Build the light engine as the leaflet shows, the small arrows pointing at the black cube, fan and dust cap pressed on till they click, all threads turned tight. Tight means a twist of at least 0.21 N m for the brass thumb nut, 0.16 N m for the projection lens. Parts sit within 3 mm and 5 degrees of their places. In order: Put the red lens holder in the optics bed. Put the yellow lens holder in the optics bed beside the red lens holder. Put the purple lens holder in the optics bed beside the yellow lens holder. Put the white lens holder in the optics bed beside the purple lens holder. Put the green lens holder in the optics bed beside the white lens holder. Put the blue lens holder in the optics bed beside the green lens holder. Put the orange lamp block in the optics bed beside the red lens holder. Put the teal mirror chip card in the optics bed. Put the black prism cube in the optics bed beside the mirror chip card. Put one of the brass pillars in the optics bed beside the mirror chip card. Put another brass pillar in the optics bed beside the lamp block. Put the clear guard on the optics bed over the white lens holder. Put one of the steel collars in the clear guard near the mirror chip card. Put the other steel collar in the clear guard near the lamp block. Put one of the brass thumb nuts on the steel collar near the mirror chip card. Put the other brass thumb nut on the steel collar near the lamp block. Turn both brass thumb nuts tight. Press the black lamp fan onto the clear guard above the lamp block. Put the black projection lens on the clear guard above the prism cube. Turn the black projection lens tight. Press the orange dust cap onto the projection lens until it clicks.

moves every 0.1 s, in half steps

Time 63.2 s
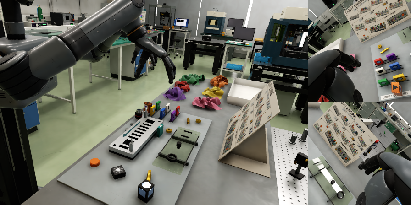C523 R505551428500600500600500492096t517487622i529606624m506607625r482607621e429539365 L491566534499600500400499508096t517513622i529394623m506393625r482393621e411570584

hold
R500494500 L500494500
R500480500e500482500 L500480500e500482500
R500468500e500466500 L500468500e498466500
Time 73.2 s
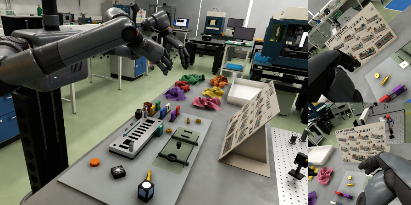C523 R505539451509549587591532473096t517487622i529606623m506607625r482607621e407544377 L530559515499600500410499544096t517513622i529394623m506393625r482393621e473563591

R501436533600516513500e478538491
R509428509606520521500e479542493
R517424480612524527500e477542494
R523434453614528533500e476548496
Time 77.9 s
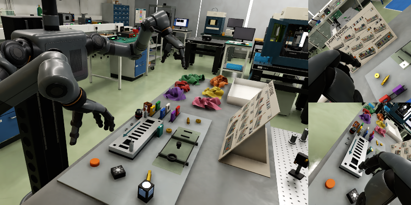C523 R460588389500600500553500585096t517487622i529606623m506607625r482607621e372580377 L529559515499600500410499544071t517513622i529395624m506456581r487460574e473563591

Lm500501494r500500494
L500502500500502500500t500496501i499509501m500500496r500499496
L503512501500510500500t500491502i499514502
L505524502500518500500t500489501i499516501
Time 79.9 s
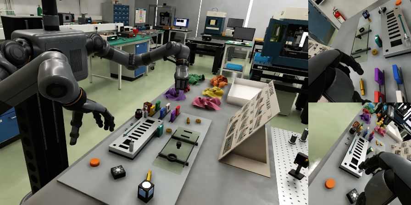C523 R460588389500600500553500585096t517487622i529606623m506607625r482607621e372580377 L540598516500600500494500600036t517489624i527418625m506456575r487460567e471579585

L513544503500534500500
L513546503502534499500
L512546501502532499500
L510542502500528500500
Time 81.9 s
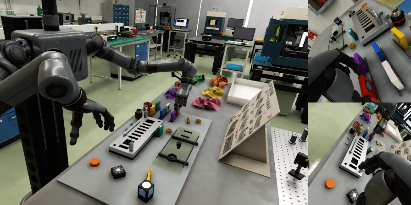C523 R460588389500600500553500585096t517487622i529606623m506607625r482607621e372580377 L544621517500600499528500596027t517484623i526424625m506456575r487460566e475583576

Lt500493500i499509499m500500499r500500499
Lt501486498i499514497m500500497r500500497
Lt502481497i499518496
Lm500500497r500500497
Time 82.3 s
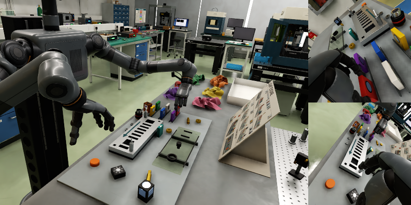C523 R460588389500600500553500585096t517487622i529606623m506607625r482607621e372580377 L544621517500600499528500596024t516482623i526428625m506456572r487460564e475583576

Lt503481496i499518495m500500497r500500497
Lm500500497r500500497
Lm500500497r500500497
Lm500500497r500500497
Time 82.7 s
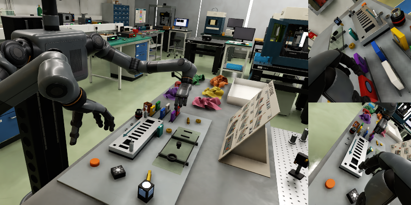C523 R460588389500600500553500585096t517487622i529606623m506607625r482607621e372580377 L544621517500600499528500596023t515481623i526428625m506456569r487460561e475583576

hold
L498492501m500500497r500499498
L497480499
L496464496500496500500
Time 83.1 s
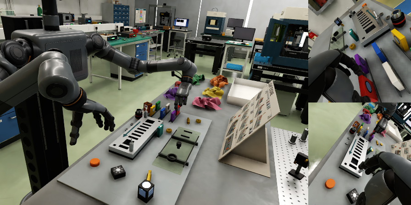C523 R460588389500600500553500585096t517487622i529606623m506607625r482607621e372580377 L543619517500600499528500596023t515481623i526428625m506456566r487459558e475582576

L489446487500488500500m500499498r500499499
L480440478500478500500
L472448471500472500500
L469464469500468500500
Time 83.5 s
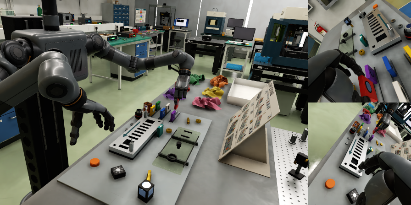C523 R460588389500600500553500585096t517487622i529606623m506607625r482607621e372580377 L540608512501600500514500599024t515481623i526428625m506455564r487458557e473581580

L468482467500464500500
L467496465500464500500
L466500463500464500500
L466500463498466501500
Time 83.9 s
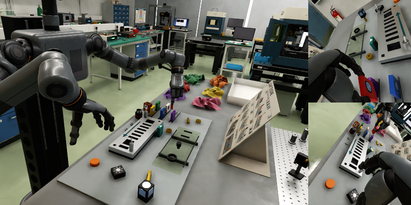C523 R460588389500600500553500585096t517487622i529606623m506607625r482607621e372580377 L534606506501600501490499600024t515481623i526428625m506455564r487458557e468584584

L464500464498466501500t505481496r500499499
L464502464500464500500
L467502465500464500500
L467500465499464498500
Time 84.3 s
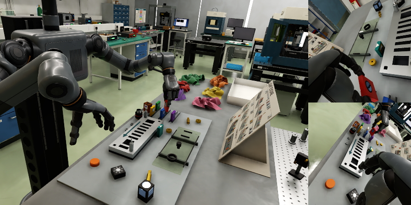C523 R460588389500600500553500585096t517487622i529606623m506607625r482607621e372580377 L525606497500600501461499592024t516481623i526428625m506455564r486457556e465587585

L467502465500466500500
L464506464498466501500
L466506463498464501500
L466508463500464500500
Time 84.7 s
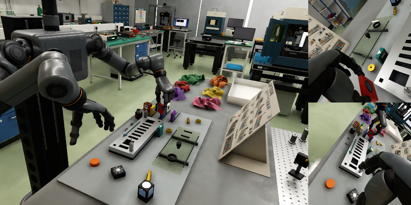C523 R460588389500600500553500585096t517487622i529606623m506607625r482607621e372580377 L519607491500600500441500581024t517481623i526428625m506455564r486457556e463591582

L467506465500464500500
L465508466500464500500
L465508466500466500500
L467508465500466500500
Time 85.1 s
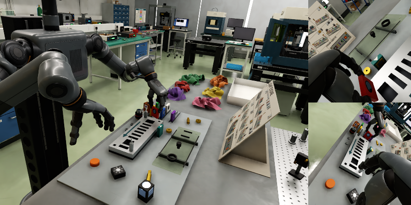C523 R460588389500600500553500585096t517487622i529606623m506607625r482607621e372580377 L511608482500600500420500560024t517481623i526428625m506455564r486457556e464596575

L466508463500464500500
L466508463500466500500
L468510467500468500500
L473510473500472500500
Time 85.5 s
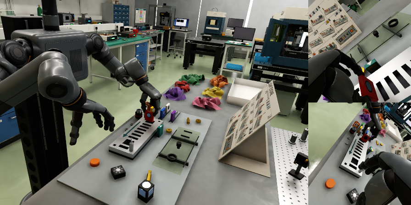C523 R460588389500600500553500585096t517487622i529606623m506607625r482607621e372580377 L504610474500600500407500537024t517481623i526428625m506455564r486457556e465601564

L481510480500480500500
L490510489502490499500
hold
L500500500500500500500
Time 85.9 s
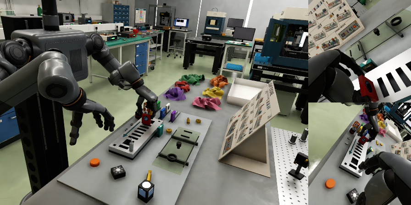C523 R460588389500600500553500585096t517487622i529606623m506607625r482607621e372580377 L501612472500600501404500528024t517481623i526428625m506455564r486457556e465603560

hold
hold
L500500500
L503502501500498500500
L505502502
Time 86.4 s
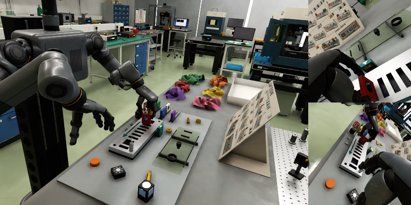C523 R460588389500600500553500585096t517487622i529606623m506607625r482607621e372580377 L501612472500600500404500528024t517481623i526428625m506455564r486457556e465603560

L503502501502498499500
hold
L500500500
hold
hold
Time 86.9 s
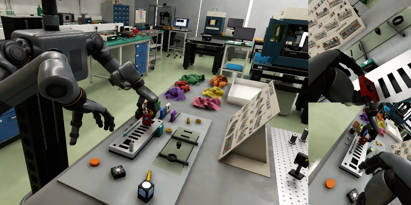C523 R460588389500600500553500585096t517487622i529606623m506607625r482607621e372580377 L502612472501600501404500527024t517481623i526428625m506455564r486457556e465603559

L500502500
L500504500
L500506500501500497500
L500508500
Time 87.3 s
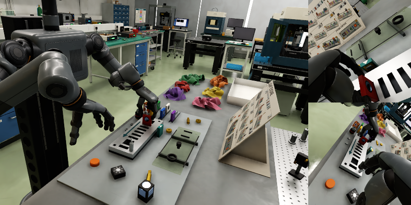C523 R460588389500600500553500585096t517487622i529606623m506607625r482607621e372580377 L502613472502600501404501527024t517481623i526428625m506455564r486457556e465603560

L500508500
L500506500
hold
hold
hold
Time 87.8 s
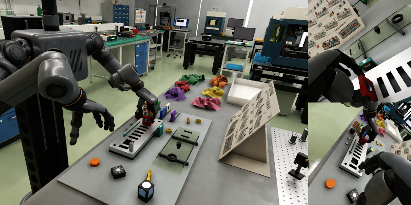C523 R460588389500600500553500585096t517487622i529606623m506607625r482607621e372580377 L502615472502600501404501527024t517481623i526428625m506455564r486457556e465603560

L500508500
L500514500
L498516501
L498516501t502486498i499514497
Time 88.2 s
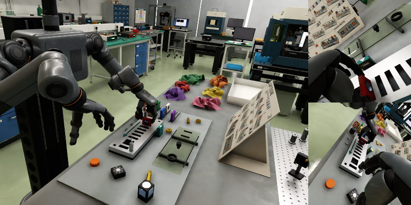C523 R460588389500600500553500585096t517487622i529606623m506607625r482607621e372580377 L502617472502600501404501526024t517481623i526428625m506455564r486457556e464603561

Lt501495499i500505499
Lt500501500i500499500
L500502500i500499500
Lt500502500i500499500
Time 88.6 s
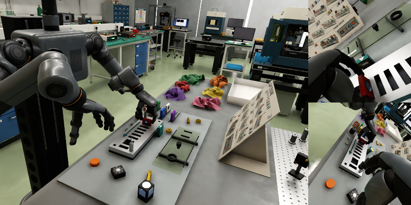C523 R460588389500600500553500585096t517487622i529606623m506607625r482607621e372580377 L502618472502600501404501526026t516483623i526426625m506455564r486457556e464603561

Lt500502500i500498500
Lt501506500i501494500m500500502r500501502
Li501493500m500501505r500501505
Li500495500m500502507r500501505
Lt500501500m500501507r500501505
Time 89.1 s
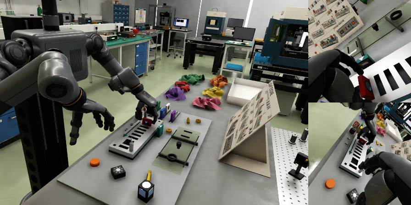C523 R460588389500600500553500585096t517487622i529606623m506607625r482607621e372580377 L502618472502600501404501526035t517489623i527419625m506456568r487458560e464603561

Lm500500506r500501505
Lr500501505
hold
Lm500500501
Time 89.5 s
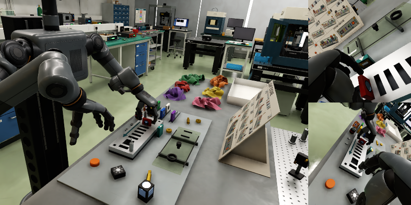C523 R460588389500600500553500585096t517487622i529606623m506607625r482607621e372580377 L502618472502600501404501527035t517489623i527419625m506456574r487459566e464603561

Lm500500501
L500498500
L500488500
L501474502t500501500
L501466506500506500500e514488502
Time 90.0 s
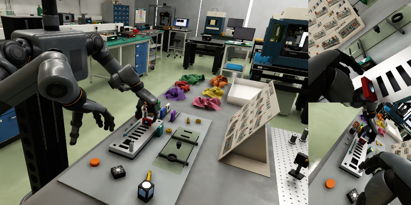C523 R460588389500600500553500585096t517487622i529606623m506607625r482607621e372580377 L502615472502600501404501527035t517489623i527419625m506456575r487459566e464603560

L501462511500512500500
L504466521500522500500
R501498502 L504472527501530502500
L504478531501534502500
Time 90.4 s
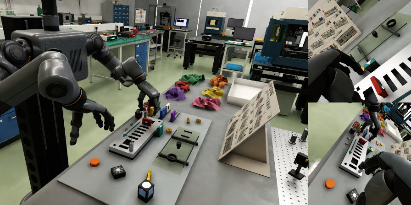C523 R460588389500600500553500585096t517487622i529606623m506607625r482607621e372580377 L503608476502600501410501544036t517489623i527419625m506456575r487459566e466600566

L504480531498534501500
L505484533498536501500
L505488533500536500500
L504494531500534500500
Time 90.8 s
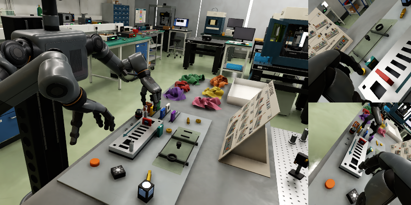C523 R460588389500600500553500585096t517487622i529606623m506607625r482607621e372580377 L504605483502600500425501566036t517489623i527419625m506456575r487459566e463596577

L504500531500534500500
L507506532501536502500
L507510532501536502500
L505512533501536502500
